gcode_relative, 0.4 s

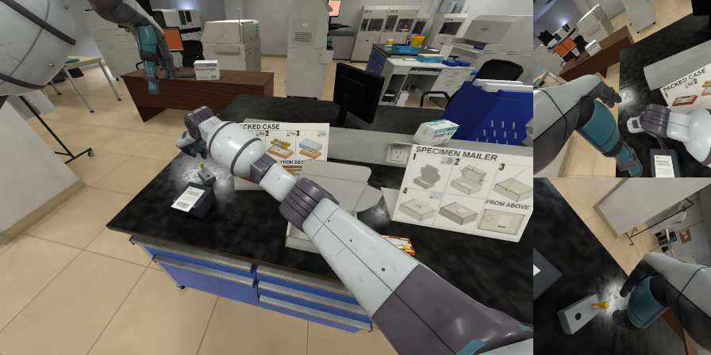R 912 242 138, 40 -16 -90, 37 93 0, 17, tips 21 32 153, 23 84 155, 9 54 93. L 764 223 488, 0 0 -100, -100 0 0, 119, tips 22 14 152, 30 -130 154, 6 -130 154. Base. Camera 198 -7 622, 74 -7 -67, -9 -100 0

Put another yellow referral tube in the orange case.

T1 G91 G1 X0.3 Y0.0 Z-10.1 A0.0 B0.0 C0.0 S17.0
